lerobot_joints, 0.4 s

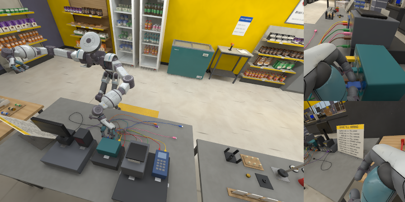R joints 113 97 -65 91 145 -77 -4, 564 -558 307, -21 73 -65, 96 27 0, 10, tips 24 36 133, 26 80 135, 9 54 92. L joints 125 48 -97 69 39 -78 142, 1008 549 108, 63 10 -77, 12 -99 -3, 3, tips 22 -41 133, 28 -72 136, 9 -56 78. Torso joints 292. Base. Camera 1447 923 1013, -74 -8 -67, -19 98 9
{"right_j1.pos": 112.9, "right_j2.pos": 96.8, "right_j3.pos": -64.9, "right_j4.pos": 91.2, "right_j5.pos": 145.2, "right_j6.pos": -77.1, "right_j7.pos": -3.5, "right_grip.pos": 9, "right_thumb_x.pos": 24.2, "right_thumb_y.pos": 36.3, "right_thumb_z.pos": 132.8, "right_index_x.pos": 26.0, "right_index_y.pos": 79.9, "right_index_z.pos": 134.9, "right_middle_x.pos": 8.9, "right_middle_y.pos": 54.2, "right_middle_z.pos": 92.2, "left_j1.pos": 125.4, "left_j2.pos": 47.6, "left_j3.pos": -97.0, "left_j4.pos": 69.5, "left_j5.pos": 38.8, "left_j6.pos": -77.5, "left_j7.pos": 141.7, "left_grip.pos": 2, "left_thumb_x.pos": 22.4, "left_thumb_y.pos": -40.7, "left_thumb_z.pos": 133.0, "left_index_x.pos": 27.7, "left_index_y.pos": -72.0, "left_index_z.pos": 136.1, "left_middle_x.pos": 8.9, "left_middle_y.pos": -55.6, "left_middle_z.pos": 78.2, "t1.pos": 292.2, "forward.pos": 0.0, "left.pos": 0.0, "turn_left.pos": 0.0}

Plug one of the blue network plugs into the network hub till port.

{"right_j1.pos": 112.9, "right_j2.pos": 96.8, "right_j3.pos": -64.9, "right_j4.pos": 91.2, "right_j5.pos": 145.2, "right_j6.pos": -77.1, "right_j7.pos": -3.5, "right_grip.pos": 9, "right_thumb_x.pos": 24.3, "right_thumb_y.pos": 36.4, "right_thumb_z.pos": 132.8, "right_index_x.pos": 26.3, "right_index_y.pos": 80.6, "right_index_z.pos": 134.5, "right_middle_x.pos": 8.9, "right_middle_y.pos": 54.2, "right_middle_z.pos": 92.3, "left_j1.pos": 125.5, "left_j2.pos": 47.5, "left_j3.pos": -96.9, "left_j4.pos": 69.6, "left_j5.pos": 38.8, "left_j6.pos": -77.7, "left_j7.pos": 141.6, "left_grip.pos": 5, "left_thumb_x.pos": 21.6, "left_thumb_y.pos": -38.6, "left_thumb_z.pos": 133.3, "left_index_x.pos": 26.6, "left_index_y.pos": -74.5, "left_index_z.pos": 136.4, "left_middle_x.pos": 8.9, "left_middle_y.pos": -55.6, "left_middle_z.pos": 78.1, "t1.pos": 292.2, "forward.pos": 0.0, "left.pos": 0.0, "turn_left.pos": 0.0}
